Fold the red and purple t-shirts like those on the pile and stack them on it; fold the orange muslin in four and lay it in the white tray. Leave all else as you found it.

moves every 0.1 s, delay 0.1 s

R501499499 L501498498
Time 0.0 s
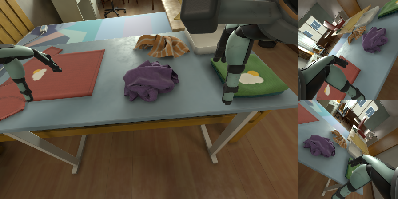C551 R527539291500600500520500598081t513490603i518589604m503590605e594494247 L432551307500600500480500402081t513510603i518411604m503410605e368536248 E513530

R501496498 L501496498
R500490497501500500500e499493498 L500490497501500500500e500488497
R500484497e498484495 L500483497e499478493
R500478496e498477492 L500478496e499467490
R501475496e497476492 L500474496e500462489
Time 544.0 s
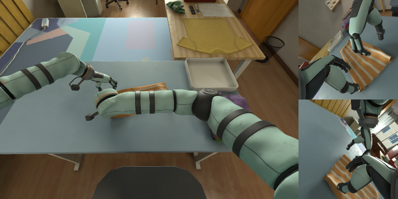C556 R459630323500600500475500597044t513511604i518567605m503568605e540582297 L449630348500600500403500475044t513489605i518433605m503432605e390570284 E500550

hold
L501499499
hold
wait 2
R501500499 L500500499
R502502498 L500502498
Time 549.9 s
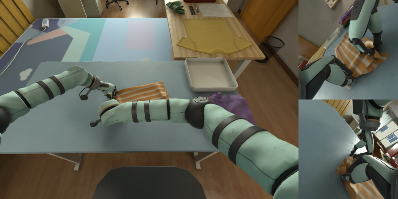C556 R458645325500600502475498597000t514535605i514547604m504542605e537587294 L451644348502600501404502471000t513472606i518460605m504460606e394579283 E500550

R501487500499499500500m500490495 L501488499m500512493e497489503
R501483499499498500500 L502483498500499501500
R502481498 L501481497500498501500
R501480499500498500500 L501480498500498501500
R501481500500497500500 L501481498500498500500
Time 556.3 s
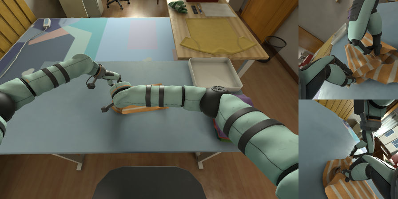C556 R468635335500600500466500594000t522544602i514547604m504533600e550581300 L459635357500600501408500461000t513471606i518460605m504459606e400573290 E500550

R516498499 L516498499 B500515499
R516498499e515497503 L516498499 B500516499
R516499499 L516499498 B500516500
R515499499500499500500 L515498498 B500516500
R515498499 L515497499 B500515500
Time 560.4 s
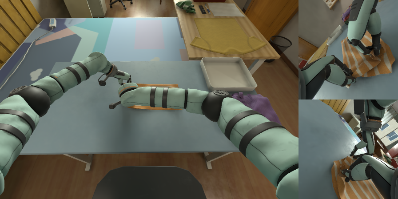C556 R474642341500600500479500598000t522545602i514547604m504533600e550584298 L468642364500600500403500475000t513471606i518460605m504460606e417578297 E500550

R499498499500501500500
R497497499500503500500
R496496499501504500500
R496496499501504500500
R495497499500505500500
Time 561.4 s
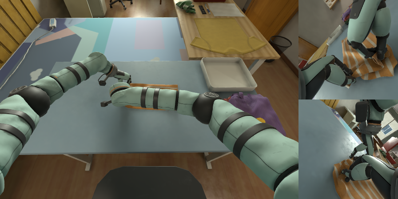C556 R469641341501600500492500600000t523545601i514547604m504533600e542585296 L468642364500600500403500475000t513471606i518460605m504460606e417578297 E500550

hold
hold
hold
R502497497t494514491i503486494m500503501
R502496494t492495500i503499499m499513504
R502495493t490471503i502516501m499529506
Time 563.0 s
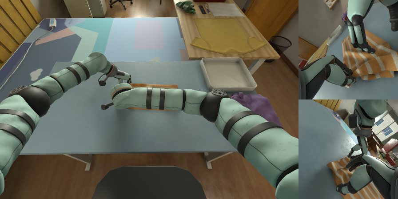C556 R472635336500600500488500599050t513508604i518571605m503570605e549584298 L468642364500600500403500475000t513471606i518460605m504460606e417578297 E500550

R503492497500499500500
R502492498500499500500
R502492498500499500500
R502495498500499500500
hold
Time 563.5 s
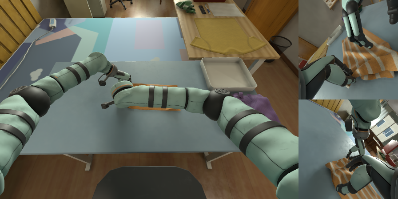C556 R473632335500600500486500599050t513508604i518571605m503570605e551583299 L468642364500600500403500475000t513471606i518460605m504460606e417578297 E500550

R501498499
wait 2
R500499500500501500500
R499500501500503500500
R498502502501504500500
R497504503501505500500
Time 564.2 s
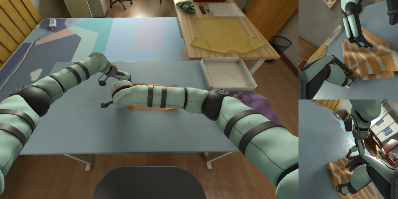C556 R472633336500600500489500599050t513508604i518571605m503570605e549584298 L468642364500600500403500475000t513471606i518460605m504460606e417578297 E500550

R497505503501507500500
R497507502502508500500
R497509502502508500500
R498509502501507500500
R500510501501506500500
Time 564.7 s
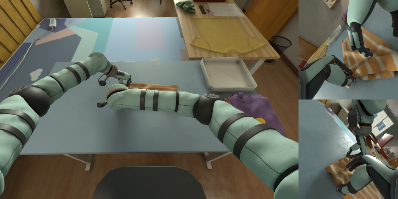C556 R470638338501600502503498600050t513508604i518571605m503570605e542586296 L468642364500600500403500475000t513471606i518460605m504460606e417578297 E500550

R500511499501505501500
R500511499501503501500
R501511499
R501509499
R501506499
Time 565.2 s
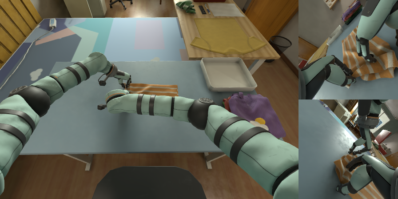C556 R470644338500600503508497600050t513508604i518571605m503570605e540588293 L468642364500600500403500475000t513471606i518460605m504460606e417578297 E500550

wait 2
R501501499i499500500
hold
Rt500504501i500497500m500497500
R501501500t500506500i500495500m500495500
hold
R502501501501500499500t500505500i500495500m500495500
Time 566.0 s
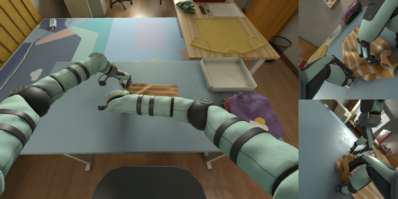C556 R470645338500600503508497600047t512508604i518569605m503568606e540588294 L468642364500600500403500475000t513471606i518460605m504459606e417579297 E500550

R502501502t500505500i500495500m500495500
R502501502501500500500t500505500i500495500
Ri500495500
hold
Ri500497500
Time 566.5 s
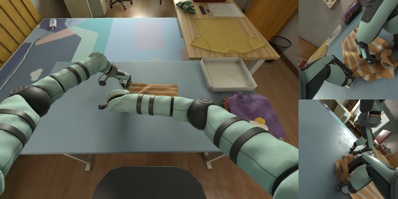C556 R470645339500600504508496600041t512510605i518564606m503562605e540588294 L468642364500600500403500475000t513471606i518460605m504459606e417579297 E500550

Rt500506500
hold
Rt501508499i500495499m500497499
Rt501519497i499488497m500493498
Rt502529493i499481495m501490497
R501501499501500500500t502524494m501491498
Rt499492502i501507502m500506501
Rt499481504i501513503
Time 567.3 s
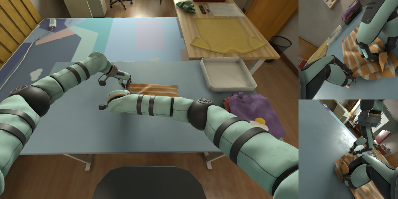C556 R470645339500600505508495600008t514533600i517552603m504553603e540588293 L468642364500600500403500475000t513471606i518460605m504459606e417578297 E500550

Rt499478505i501515503
Rt499486502i501512502
Rt499488502i501508501
Rt499489501
Ri500501500
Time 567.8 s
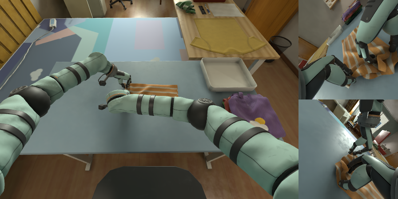C556 R470645340500600504508496600034t513518604i518568606m503562605e540588294 L468642364500600500403500475000t513471606i518460605m504459606e417579297 E500550

Rt499490501i500499500
Rt500499500i499501499
Rt500507499i499496499m500498500
Rt501514497i499492498m500497499
Rt501517496i500490499m500496499
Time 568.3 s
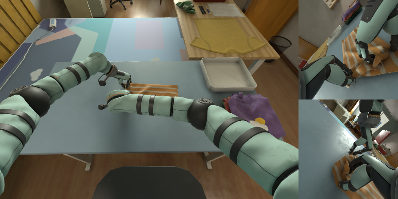C556 R470645339500600504508496600029t513521604i517565605m503561605e540588294 L468642364500600500403500475000t513471606i518460605m504459606e417579297 E500550

R501499500499500499500t501510498i500495500m500499500e498496502
R501494500497500500500t500494501i500503501m500505501e498494504
R500493497497500500500t499480503i500509501m500511501
R499494493t499478503i500510501m500511501
R498496490i500507500
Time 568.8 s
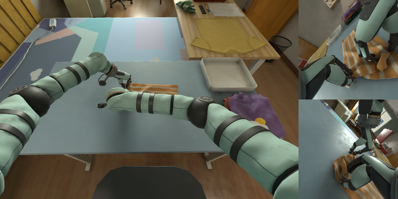C556 R470643338500600501508499600039t513516604i518567606m503568605e539587294 L468642364500600500403500475000t513471606i518460605m504459606e417578296 E500550

R497498489m500503500
R496500488
R496500487
R495499486e496501498
R495499486e496498500
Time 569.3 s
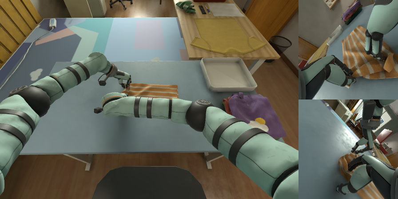C556 R467644332501600501508499600051t512508605i518571605m503571605e538589292 L468642364500600500403500475000t513471606i518460605m504459606e417578297 E500550

R496498487e497496501
R496498487500499500500e498496502
R497495488500497500500e500496503
R499491490500496500500
R504484493500493500500
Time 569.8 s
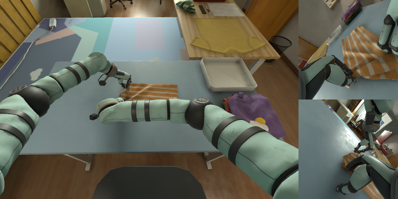C556 R465642326500600501504499600051t512508605i518571605m503571605e538587293 L468642364500600500403500475000t513471606i518460605m504459606e417578297 E500550

R509479496499490500500
R515478499499488500500
R520479501500486500500
R516485501500489500500
R508493500
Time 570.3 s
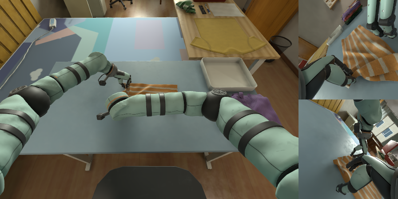C556 R472632325500600501483499599051t512508605i518571605m503571605e551583299 L468642364500600500403500475000t513471606i518460605m504459606e416578297 E500550

hold
hold
hold
hold
L498498499500502500500
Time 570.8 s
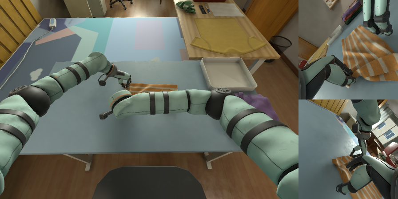C556 R472632325500600501482499598051t512508605i518571605m503571605e552583299 L468642364500600500403500475000t513471606i518460605m504459606e417578297 E500550

L495498499500504500500
L494498500500504500500
L494498500500504500500
L494498500500505500500
L494497499500505500500
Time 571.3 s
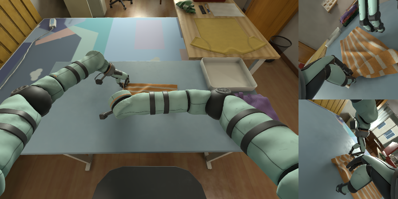C556 R472632325500600501482499598051t512508605i518571605m503571605e552583299 L464642365501600500401501483000t513471606i518460605m504459606e418578297 E500550

L494497499500504501500
L494498500500504501500
L494498500500505500500t504466483
L494498499500504500500
L497498499
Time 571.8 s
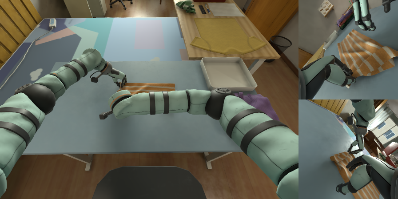C556 R472632325500600501482499598051t512508605i518571605m503571605e551583299 L461642365500600500400500491000t513471606i518460605m504460606e420578298 E500550

L499498498500501501500
hold
L501498498
Rt500496500i500504500m500504500 Li497519489m501512493
R502498500500498500500t500491500i500509500m500509500 L500498499t502478491i499508496m500502497
R503497501500495500500t500486499i500514500m500514500 L499498499t500502498i500487501m499484500
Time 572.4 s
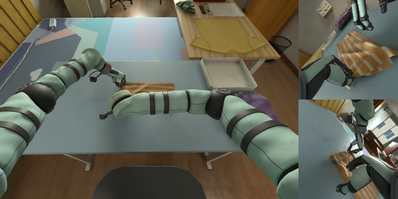C556 R472632325500600501482499598054t512506605i518573606m503573605e552583299 L460642365500600500400500492000t513471606i518460605m503459606e421578298 E500550

R505496502500493500500t500485498i500512499m500515500 L498497498t500519499i501471501m500475500
R507496503500491500500i500508499 L497497498t499524499i499472500m501472500
R508495503500489500500i500505499 L496498498i499479499m501482499
R509495504500488500500 L495498498t500510500
R510495505500487500500e517489505 L493497498t500502500m500498500
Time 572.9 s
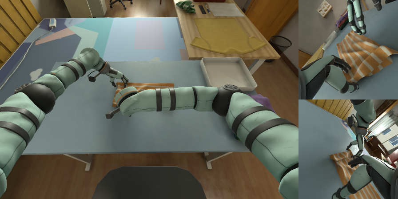C556 R475630327501600501466499594081t512490603i518589604m503589605e559580301 L458642365500600500400500492048t512492604i518431605m504431605e420577298 E500550

R510495506500487500500 L492497498
R510495506500487500500 L492498498
R511495506500487500500 L491498498
R511495506499487500500 L490498498
R511496506499487500500 L490498498
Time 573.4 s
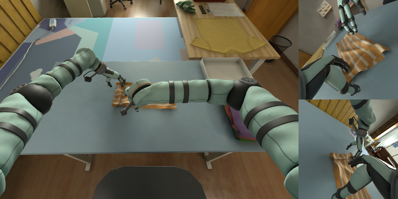C556 R481628331501600501444499583081t512490603i518588605m503589605e568574303 L453642365500600500400500492050t512492604i518429605m504430606e418577297 E500550

R511496506500488500500 L491498498
R511496507500488500500 L491498498
R510496507500487500500 L492497497
R510496507500487500500 L493495497500499500500
R510496507499487500500 L493493496
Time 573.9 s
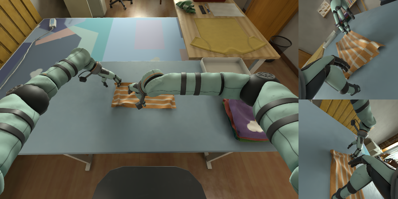C556 R486627335501600501425500566081t512490603i518588605m503589605e575570303 L448641365500600500400500492050t512492604i518429605m504429606e415577296 E500550

R510497507499487500500 L493491495501499500500
R510497508500487500500 L493490494
R509496508500487500500 L493488494500498500500
R508497507500487500500 L493488494
R507497507500487501500 L492488493e488493497
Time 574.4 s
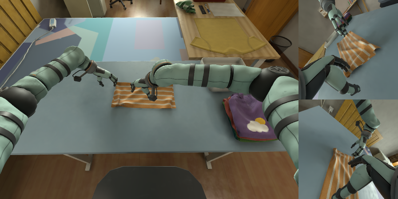C556 R491626340501600501411500546081t512490603i518588605m503589605e578566304 L444637363500600500401500489050t512492604i518429605m504430606e407576293 E500550

R507498507500488500500 L491486492500498499500e485492495
R506498506500490500500 L490485491500496499500
R505498505500490500500 L489483489499496500500
R505499504500490500500 L489482488499496500500
R505499504501490500500 L488480487500496500500
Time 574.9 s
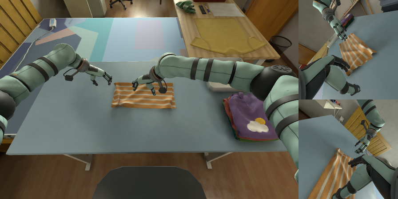C556 R494626344500600500403500526081t512490603i518588605m503589605e578566304 L438630359500600500401500484050t512492604i518429605m504430606e396571288 E500550

R505499504501490500500 L487478486500496500500
R504498504500490500500 L487477484500496500500
R503498504500491500500 L487476483499496500500
R503498504500492500500 L487477484499497499500
R503499503500492499500 L489479486500497499500
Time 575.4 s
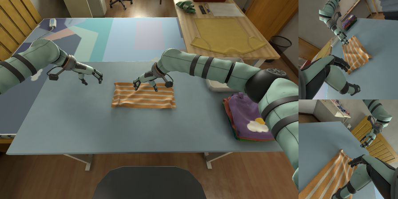C556 R496626347500600501400500508081t512490603i518588605m503589605e576569304 L431618351499600500403500476050t512492604i518429605m504430606e384564278 E500550

R502499502500494500500 L492483488
R501498500500496500500 L494488491499499500500
L497493495
hold
R501499499
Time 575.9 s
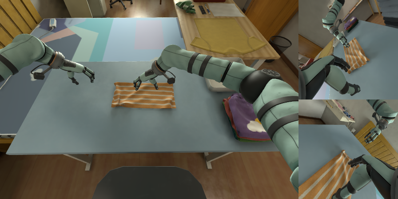C556 R496626348500600501400500499081t512490603i518588605m503589605e574569304 L427612346500600500403500474050t512492604i518429605m504430606e380560275 E500550

hold
hold
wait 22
R500500500t500503501i500498501m500498500
R499502502m500497500
R497504504m500497500
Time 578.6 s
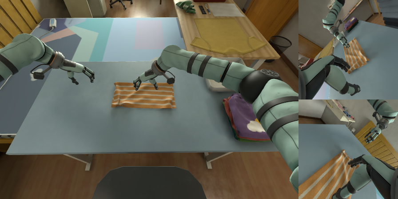C556 R496627349500600501400500500081t512492604i518587605m503588605e573570304 L427612346500600500403500474050t512492604i518429605m504430606e380560275 E500550

R496506505
R496508506
R496509506
R496510506501500501500
R497510505
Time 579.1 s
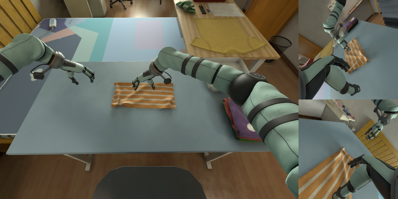C556 R493632353500600500400500499081t512493604i518586605m503586605e566573304 L427612346500600500403500474050t512492604i518429605m504430606e380560275 E500550

R498510503
R499511502
R499511500
R500511499
R501512499
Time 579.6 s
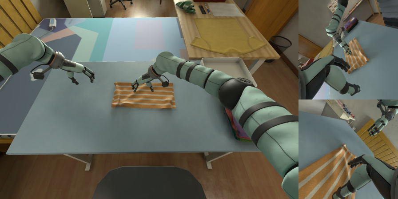C556 R492639354500600501400500499081t512493604i518586605m503586605e561577302 L427612346500600500403500474050t512492604i518429605m504430606e380560275 E500550

R501512499500499500500
R501510498
R501509498
R501506499
R501503499
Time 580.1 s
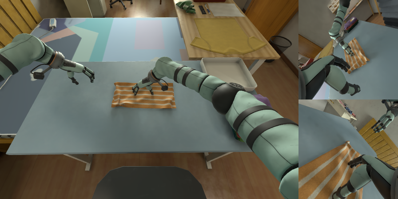C556 R492645354499600500400499498081t512493604i518586605m503586605e557580301 L427612346500600500403500474050t512492604i518429605m504430606e380560275 E500550

R502503499
hold
hold
Rt500507501i500495500m500493501
Rt500513501i500490500m500488501
Ri500488500m500487501
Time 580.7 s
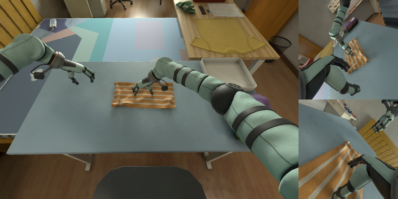C556 R492645355499600501400499498078t512494604i518584605m504585605e556580302 L427612347500600500403500474050t512492604i518429605m504430606e380561275 E500550

Rt500512500i500489500m500487500
Rt500511500i500495500m500488500
Ri500495500m500495500
Rt501506500i500495500m500495500
Rt501505500i500495500m500496500
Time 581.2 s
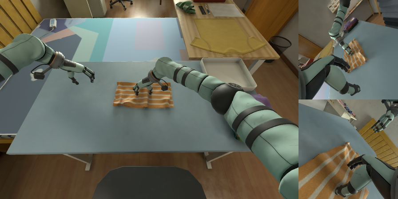C556 R492645355499600501400499499055t512504604i518572605m504572605e556580302 L427612347500600500403500474050t512492604i518429605m504430606e380561275 E500550

Rt501505500
Rt501506500
Rm500499500
Rt501518499i500489499m500495500
Rt502529496i500481498m500491499
Rt503531494i500480497m500489498
Rt502520496m500490499
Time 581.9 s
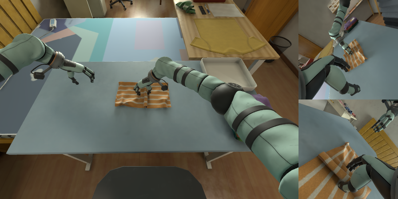C556 R492645355500600501400500498019t513527602i518557604m504562604e556580302 L427612347500600500403500474050t512492604i518429605m504430606e380561275 E500550

Rt501505499i500493499m500493500
Rt499496502i500498501
Rt499493503i500501502m500498502
Rt499493503
R502502498m500499501
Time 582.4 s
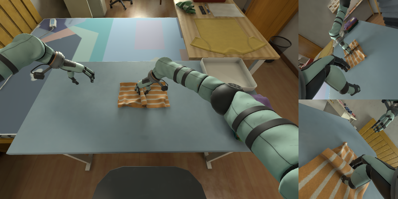C556 R492645355499600501400499499011t513530603i517551604m504555604e556580301 L427612347500600500403500474050t512492604i518429605m504430606e380561275 E500550

Rm500499501
Rt500496501i500502501m500499501
Rt500495501
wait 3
Rt500496501i500503501
hold
hold
Rt500502500i500499500m500498500
Rt501512497i500493498m500495499
Rt502521491i500487495m500492497
Rt503522490i499485494m500491497
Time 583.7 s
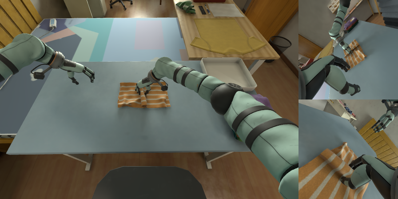C556 R492645355499600501400499498004t513532602i517547603m504550604e556580301 L427612347500600500403500474050t512492604i518429605m504430606e380561275 E500550

Rt502518491
hold
R502501499t503519491i501487495m500495498
Ri501486494m500494498 L501499500
Rt503520490
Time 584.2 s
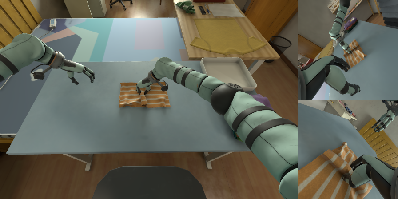C556 R492645355499600501400499499000t513535602i517546603m503546603e556580302 L427612347500600500403500474050t512492604i518429605m504430606e380561275 E500550

Ri500485494m501493498
hold
Rt504521490
Ri502485493
Rt504522489i501484493m500493497
hold
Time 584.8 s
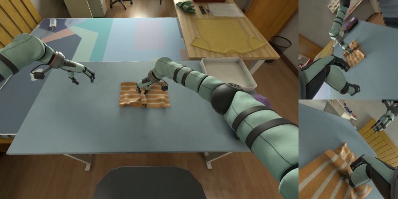C556 R492645355499600501400499499000t512534602i515546604m504545604e557580301 L427612347500600500403500474050t512492604i518429605m504430606e380561275 E500550

hold
R501499498t503523489
R501497498
R501492498e504494503
R501487498t503524488i498484492m500492496e506491504
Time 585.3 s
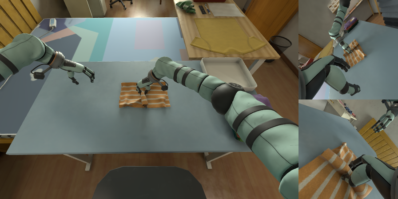C556 R492644354500600501400500499000t514534603i519545604m504545604e558578302 L427612346500600500403500474050t512492604i518429605m504430606e380560275 E500550

R502484498500500499500e505491503
R501482498i498483492
R501481498
R501482498
R501482498
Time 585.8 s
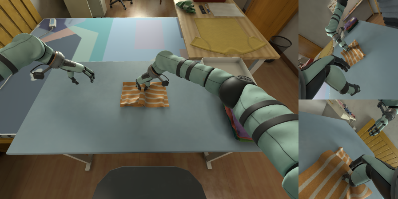C556 R492635354501600501400501499000t513534603i517545605m504545604e562574304 L427612346500600500403500474050t512492604i518429605m504430606e380560275 E500550

R501482498
R501482499
R501482498m500492496
R501482498
R501482498
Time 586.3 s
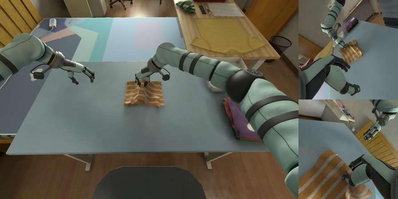C556 R492626354501600501400501499000t513534603i518545605m503545604e565569305 L427612346500600500403500474050t512492604i518429605m504430606e380560275 E500550

R501482499m501492496
R501482499
R501482498
R501482497
R501482498
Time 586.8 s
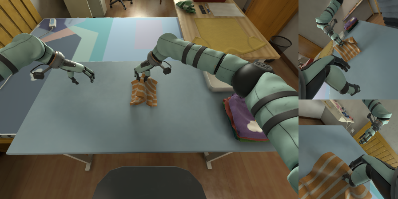C556 R492617353501600501400501499000t513534603i518545605m502545604e567564306 L427612346500600500403500474050t512492604i518429605m504430606e380560275 E500550

R501482499
R501482499e501488502
R501483498
R501484498
R501486498
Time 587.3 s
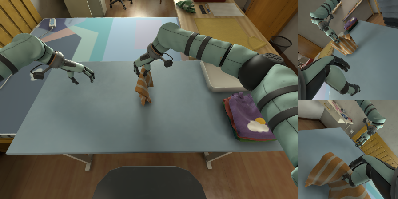C556 R492608353501600501400501499000t513534603i518545605m502545604e569559307 L427612346500600500403500474050t512492604i518429605m504430606e380560275 E500550

R501489498
R501492498
R501495499
hold
hold
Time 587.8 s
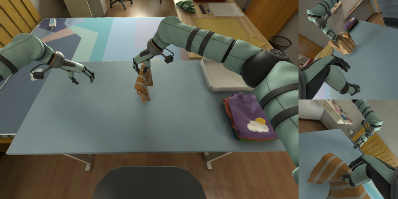C556 R492605353501600500400501499000t513534603i518545605m502545604e569557307 L427612346500600500403500474050t512492604i518429605m504430606e380560275 E500550

hold
hold
hold
hold
hold
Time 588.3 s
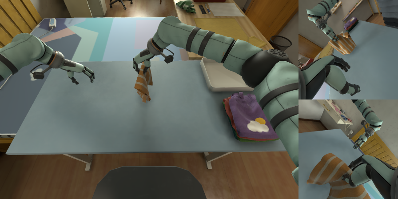C556 R492605353501600500400501499000t513534603i518545605m502545604e569557307 L427612346500600500403500474050t512492604i518429605m504430606e380560275 E500550

hold
hold
hold
hold
hold
